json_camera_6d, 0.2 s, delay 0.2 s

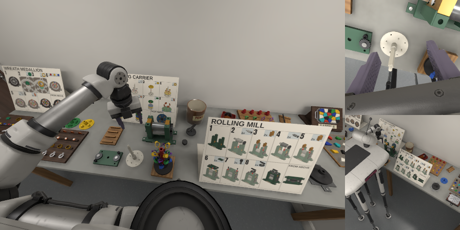R -178 36 503, 0 69 72, 92 -28 27, 67. Base. Head 9 46. Camera 1458, 0 -70 -72
{"arm": {"position": [-0.178, 0.036, 0.503], "rotation": [-0.385, -0.668, 0.636, 0.923, -0.276, 0.269], "gripper": 0.067}, "base": [0.000, 0.000, 0.000], "head": [0.149, 0.798]}

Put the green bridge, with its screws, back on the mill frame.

{"arm": {"position": [-0.214, 0.074, 0.490], "rotation": [-0.651, -0.550, 0.523, 0.759, -0.465, 0.455], "gripper": 0.084}, "base": [0.000, 0.000, 0.000], "head": [0.147, 0.798]}
